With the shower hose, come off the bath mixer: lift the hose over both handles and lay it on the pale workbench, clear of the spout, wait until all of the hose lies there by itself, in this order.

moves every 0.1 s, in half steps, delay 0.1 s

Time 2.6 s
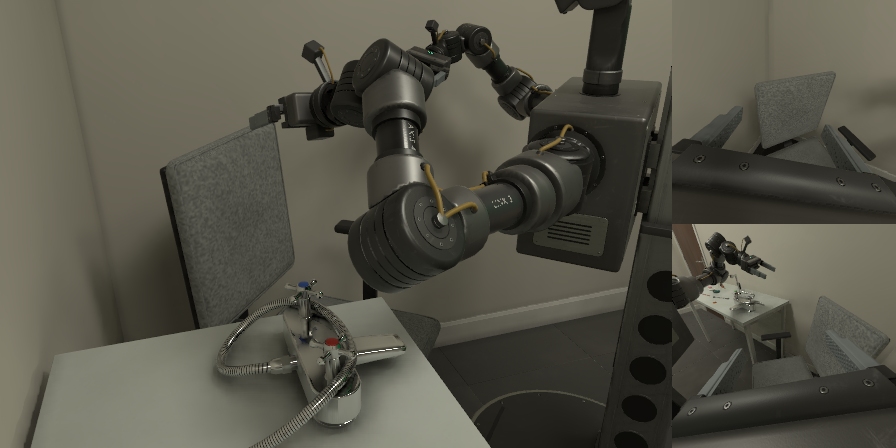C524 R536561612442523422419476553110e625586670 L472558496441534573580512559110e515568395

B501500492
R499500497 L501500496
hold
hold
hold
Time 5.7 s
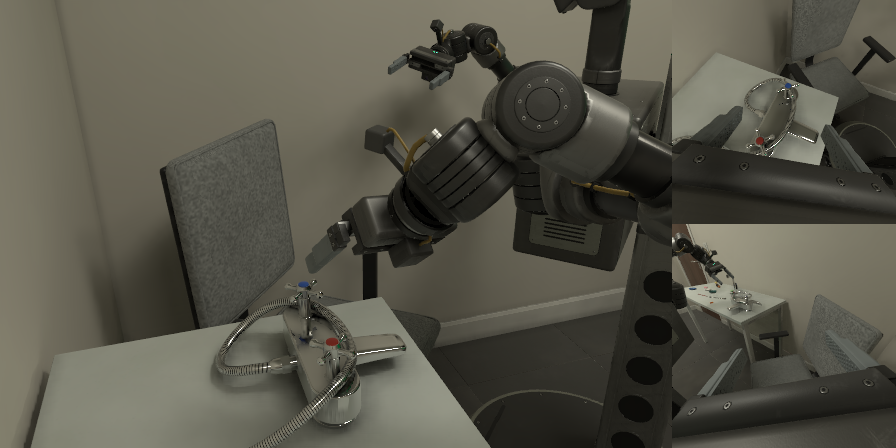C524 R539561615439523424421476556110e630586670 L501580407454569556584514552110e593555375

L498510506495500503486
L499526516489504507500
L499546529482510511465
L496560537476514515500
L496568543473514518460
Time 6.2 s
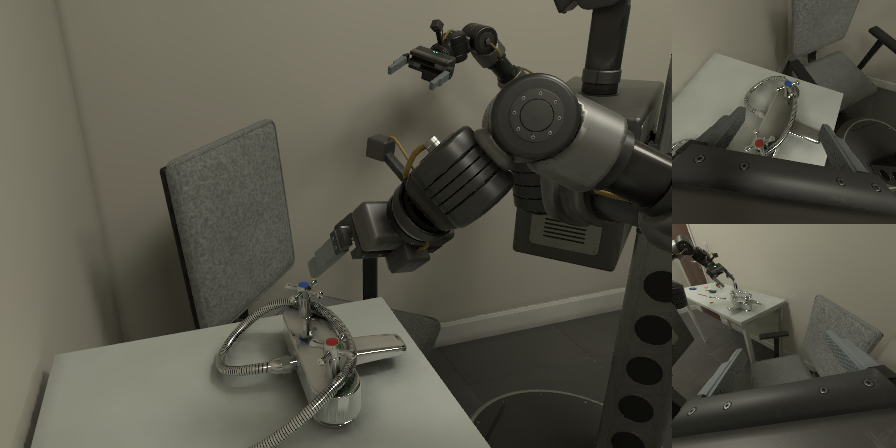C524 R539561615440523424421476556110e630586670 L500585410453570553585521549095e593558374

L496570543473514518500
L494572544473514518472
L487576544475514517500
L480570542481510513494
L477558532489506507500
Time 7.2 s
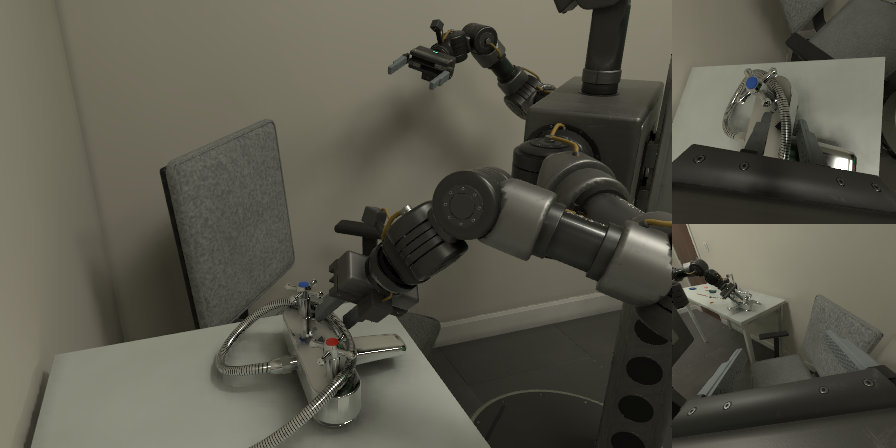C524 R539561615439523424421476556110e630586670 L492614427446574540584547526035e584573372

L499502502
hold
hold
L500500500500500500465
hold
hold
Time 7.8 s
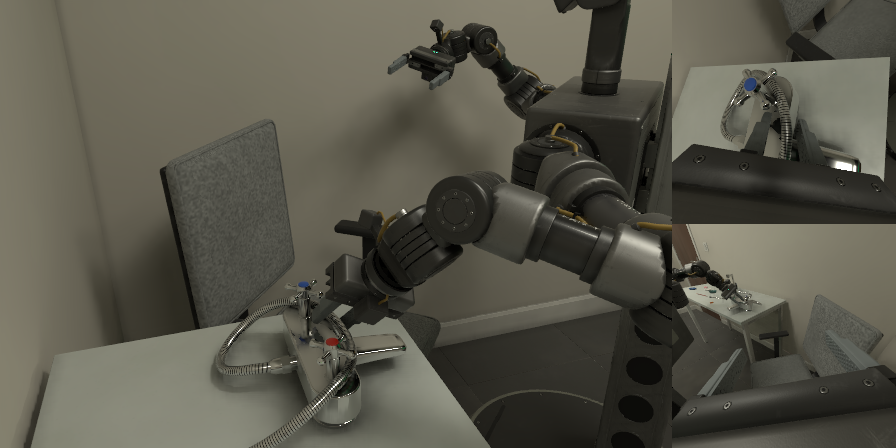C524 R539561615440523424421476556110e630586670 L491615427446574540584547526035e583573372

hold
hold
hold
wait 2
L512492489496492499500
L524484479494482498500
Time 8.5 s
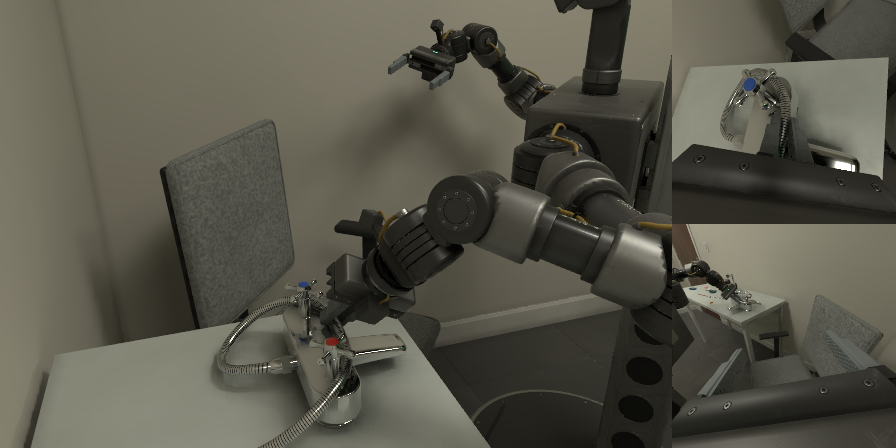C524 R539561615439523424421476556110e630586670 L492615428446574540584547526012e583573372

L540478469492476497500
L542472470491476497500
L532464473487482494500
L519454481485490493500
L508448490484498491500
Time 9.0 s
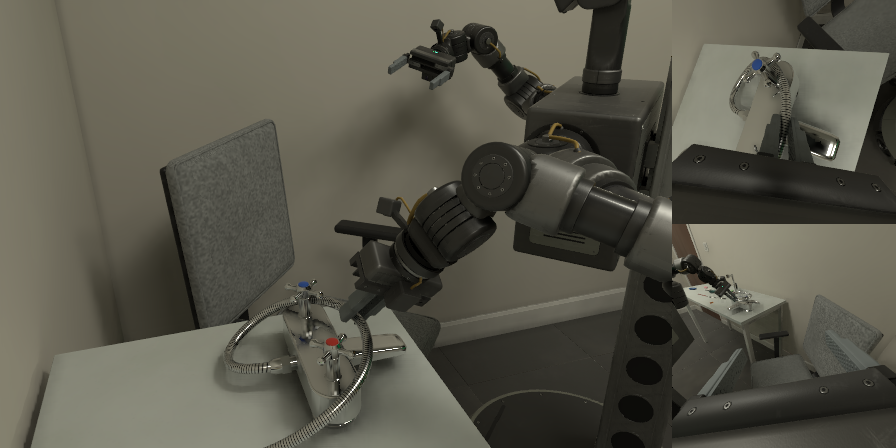C524 R539561614439523424421476556110e630586670 L499609421442578525580547537012e591566373

L500444494484502491500
L494444498485506493500
L488446504487510494500
L475456517493516496500
L465466528498522499500
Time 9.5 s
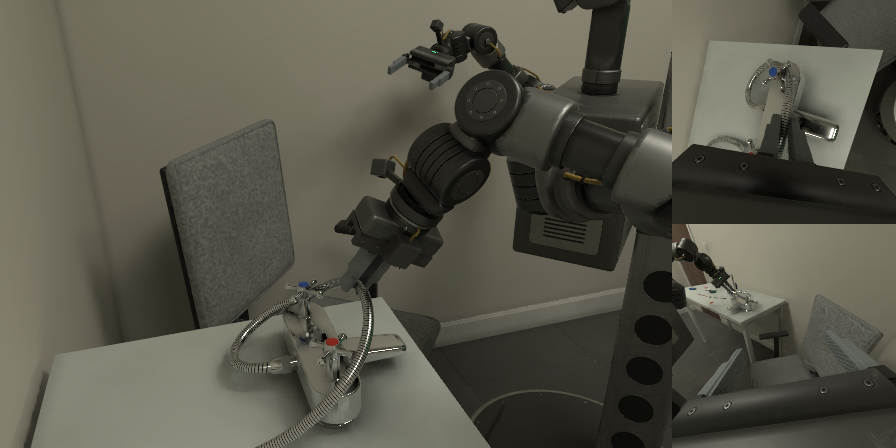C524 R539561615439523424421476556110e630586670 L499596420448584517584546529012e586549375

L462476538504524501500
L462484544508524503500
L470496553513518504500
L478508558519514506500
L485514556519510506500
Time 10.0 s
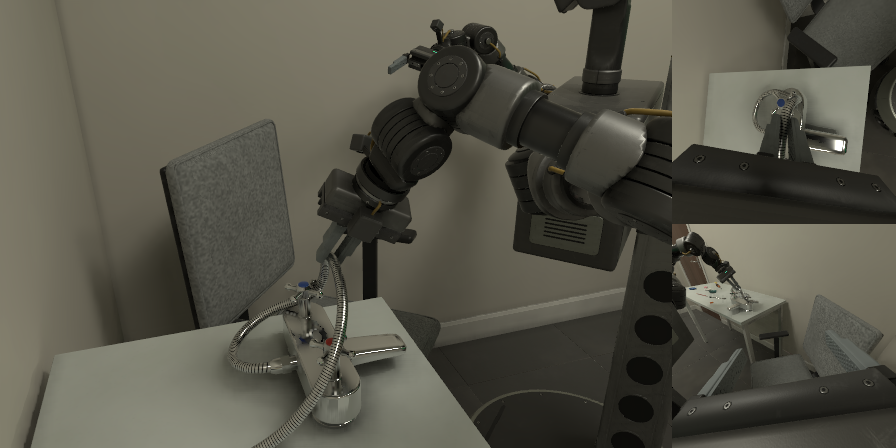C524 R539561614439523424421476556110e630586670 L491591429452583528588545515012e574547376

L490512549519508506500
L496508532511506504500
hold
hold
L500498500
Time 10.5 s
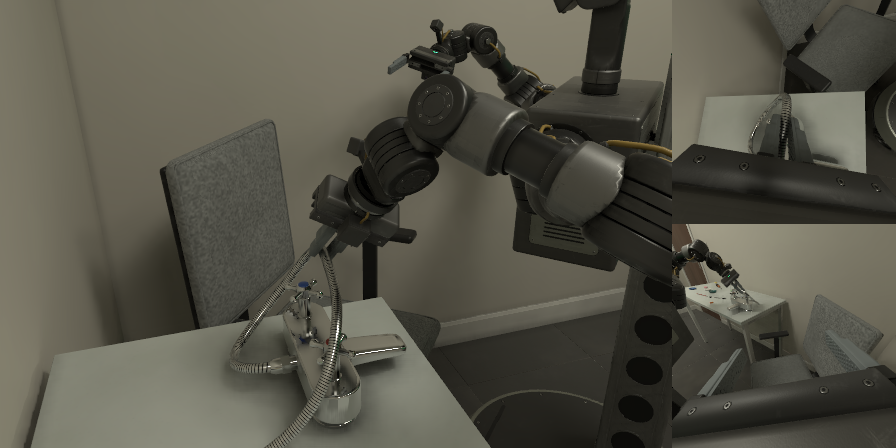C524 R539561614440523424421476556110e630586670 L488593439451577541587547515012e570554374

hold
L489490496500498500500
L467474491501496498500
L446462486501494496500e448484510
L428462482502492494500
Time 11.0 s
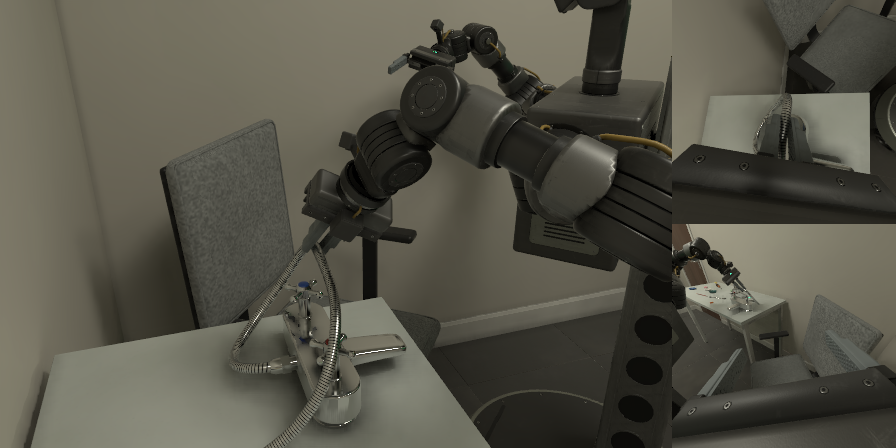C524 R539561614439523424421476556110e630586670 L485590437451578540587546517012e568553374

L414468480504490495500
L404478478506488496500
L396488478508486494500
L389496478511484493500e425482530
L386504477513484494500e425480534
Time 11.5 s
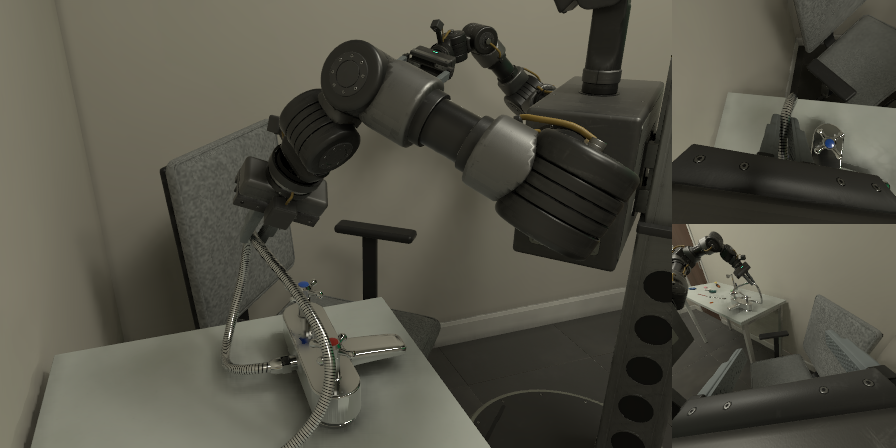C524 R539561614439523424421476556110e630586670 L462584432452579539588540527012e550549379

L386512477512484496500
L388518475514484496500
L392524475515484494500
L397530474515484494500
L397536474515482494500
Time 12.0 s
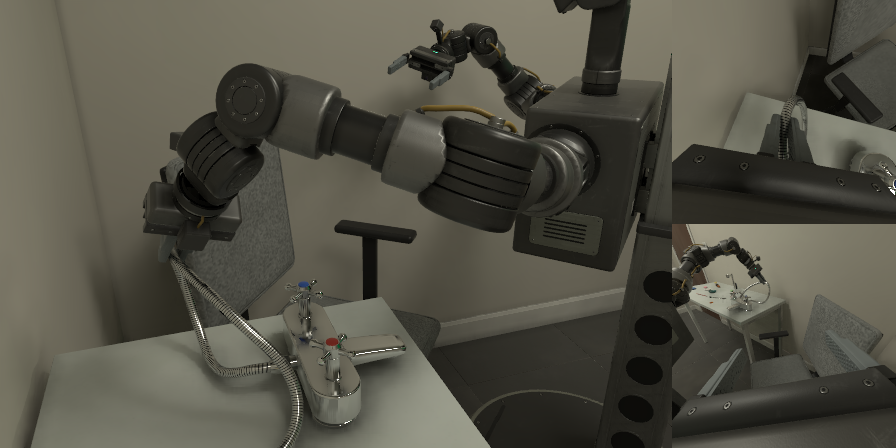C524 R539561614439523424421476556110e630586670 L435589426452577542586530542012e532547388

L402542472514482496500e437490551
L410556466516480497500
L426568463516480497500
L443578462516480497500
L456580462514482496500
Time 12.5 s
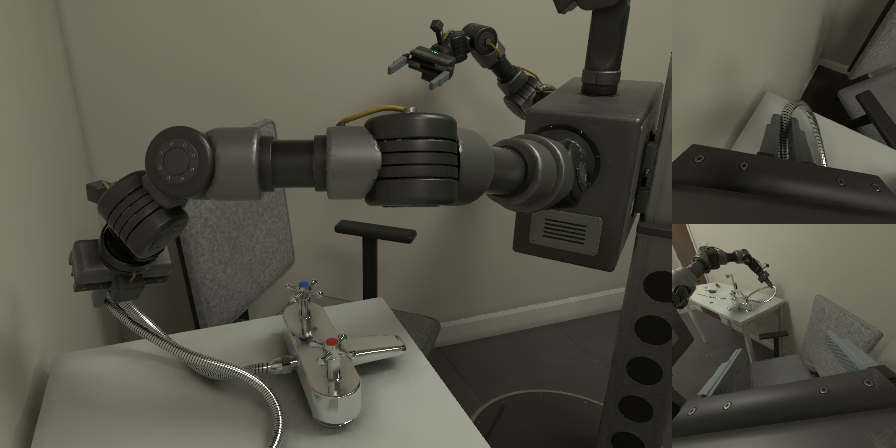C524 R539561615439523424421476556110e630586670 L414602419450574544579519558012e516547399

L470578465511482497500
L479574468509484497500
L490566473507488498500
L497560478505492497500
L502552482503494499500
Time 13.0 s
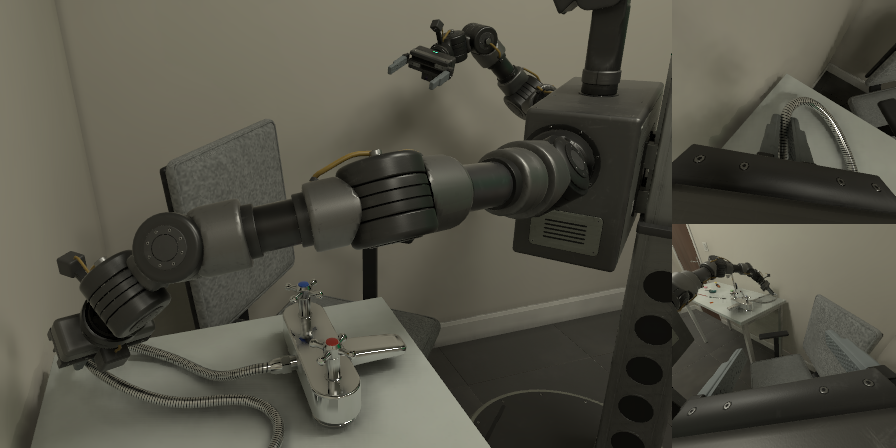C524 R539561615439523424421476556110e630586670 L409620411447572544572512568012e510559401

L503542486501494498500
L503524492
L501508498
hold
hold
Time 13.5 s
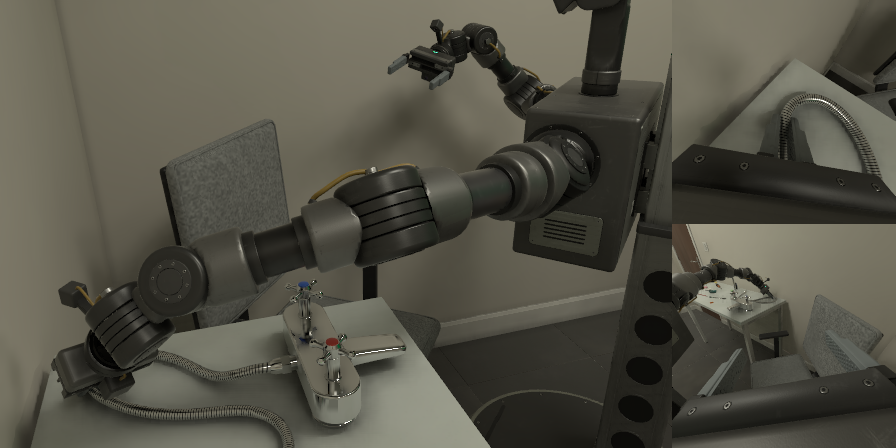C524 R539561615439523424421476556110e630586670 L409627408446573543570510571012e510563400

hold
hold
hold
L499498502
hold
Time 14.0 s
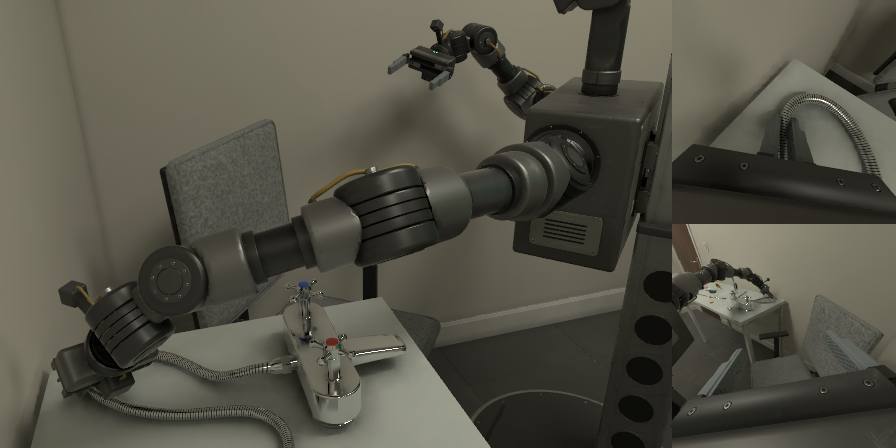C524 R539561615440523424421476556110e630586670 L409627409446573543570511571012e510563400

hold
hold
L500500500500500500534
hold
hold
hold
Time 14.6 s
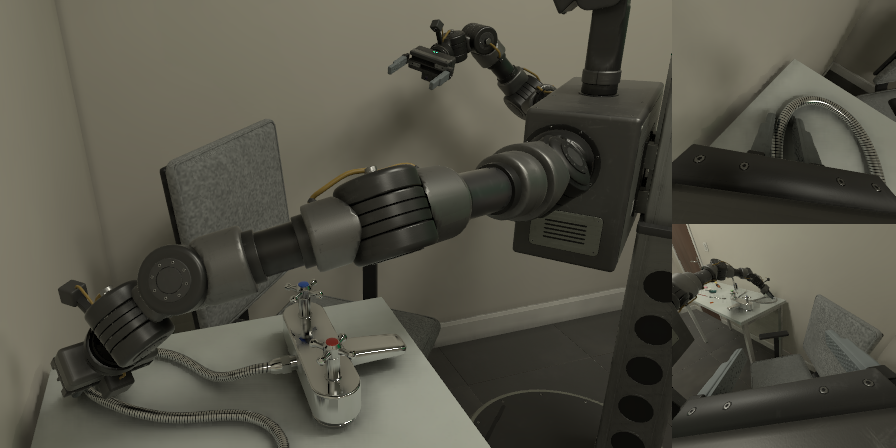C524 R539561615440523424421476556110e630586670 L409627409446573543570511570032e510563400

hold
hold
L503488499500500500506
L508462494
L518432489
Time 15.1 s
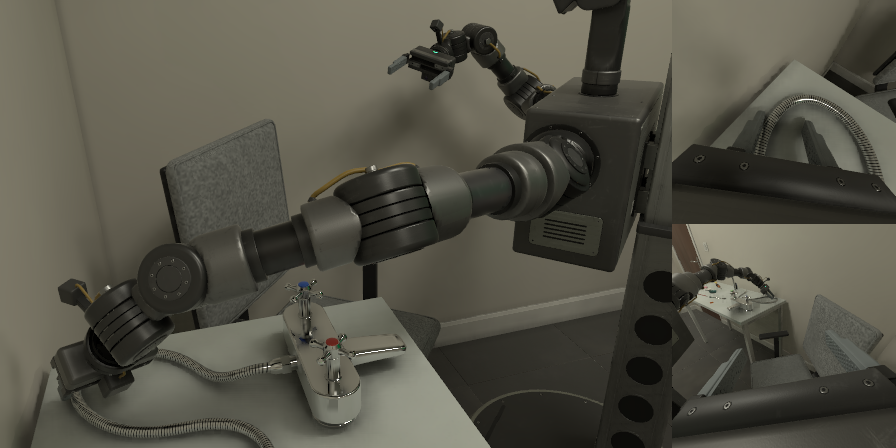C524 R539561614440523424421476556110e630586670 L409626409446573543570510571052e510563400

L533412484499502502500
L543412479497502503500e539472471
L550430477494504504500e540490467
L554452478494506504500
L555464480494506504500
